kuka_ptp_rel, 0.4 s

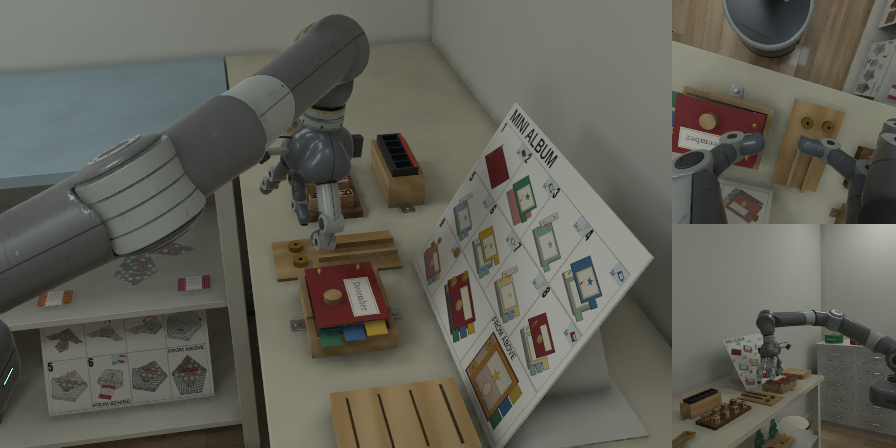R joints 8 63 83 76 -94 116 -83, 555 333 97, -14 -3 -99, -37 93 3, 39, tips 0 -35 160, 30 124 158, 0 27 160, -30 123 158. Torso joints 654. Base. Camera 612 -726 746, -1 86 -52, 100 0 -3

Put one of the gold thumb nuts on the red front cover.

PTP_REL {A1 -1.73, A2 0.76, A3 1.28, A4 5.57, A5 -2.68, A6 -6.83, A7 -15.79}
GRIP(36.4)
SET_thumb({thumb_x 0.0, thumb_y 3.2, thumb_z -0.4})
SET_index({index_x 0.0, index_y 0.1, index_z -0.9})
SET_torso({t1 -2.1})
